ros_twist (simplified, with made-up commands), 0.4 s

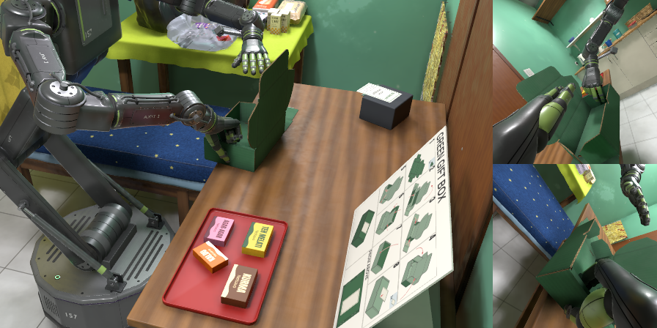R 515 -123 830, 36 0 -93, 7 100 3, 4, tips 15 33 123, 23 52 125, 5 52 125, -10 43 56, -22 42 51. L 493 139 913, 16 -50 -85, -26 81 -53, 30, tips 56 -104 74, 27 -144 97, 5 -154 102, -18 -145 97, -39 -123 85. Base. Camera 872 -1246 1615, -22 79 -57, 96 28 2

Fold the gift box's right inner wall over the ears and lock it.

right_twist: {linear: {x: -0.007, y: 0.001, z: 0.002}, angular: {x: 0.00, y: 0.00, z: 0.00}}
right_gripper: {position: 0.000}
right_thumb: {thumb_x: -0.004, thumb_y: 0.001, thumb_z: 0.000}
right_index: {index_x: 0.000, index_y: 0.000, index_z: 0.000}
right_middle: {middle_x: 0.000, middle_y: 0.000, middle_z: 0.000}
right_ring: {ring_x: 0.000, ring_y: 0.000, ring_z: 0.000}
right_little: {little_x: 0.000, little_y: 0.000, little_z: 0.000}
left_twist: {linear: {x: 0.000, y: 0.000, z: 0.000}, angular: {x: 0.00, y: 0.00, z: 0.00}}
left_gripper: {position: 0.030}
left_thumb: {thumb_x: 0.005, thumb_y: 0.003, thumb_z: 0.003}
left_index: {index_x: 0.000, index_y: 0.004, index_z: 0.004}
left_middle: {middle_x: 0.000, middle_y: 0.000, middle_z: 0.000}
left_ring: {ring_x: 0.000, ring_y: 0.000, ring_z: 0.000}
left_little: {little_x: -0.003, little_y: 0.000, little_z: 0.000}
cmd_vel: {linear: {x: 0.000, y: 0.000}, angular: {z: 0.000}}
